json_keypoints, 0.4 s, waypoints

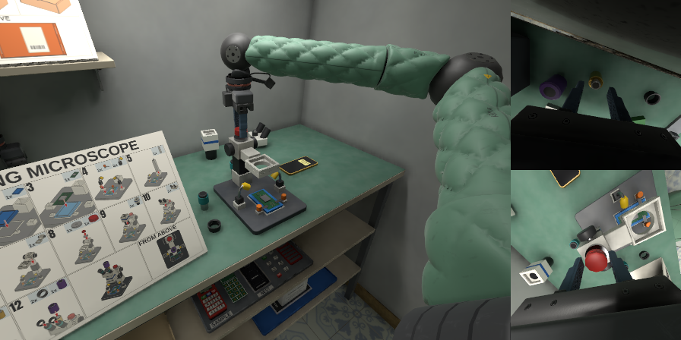R 723 -405 1019, 0 -1 -100, -96 28 -1, 47. L 980 182 891, 0 0 -100, 9 -100 0, 43. Base. Camera 138 -54 1296, 70 -49 -52, -57 -82 0
{"right": {"points": [722.4, -403.9, 1139.3, 754.9, -414.0, 1019.5, 690.9, -395.2, 1019.1]}, "left": {"points": [979.7, 182.1, 1010.7, 983.1, 150.6, 890.7, 977.2, 213.4, 890.6]}, "base": [0.0, 0.0, 0.000]}

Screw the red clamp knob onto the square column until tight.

{"right": {"points": [722.0, -404.0, 1139.2, 750.5, -386.2, 1019.2, 694.1, -421.9, 1019.1]}, "left": {"points": [979.8, 182.2, 1010.5, 983.1, 150.6, 890.6, 977.3, 213.4, 890.5]}}
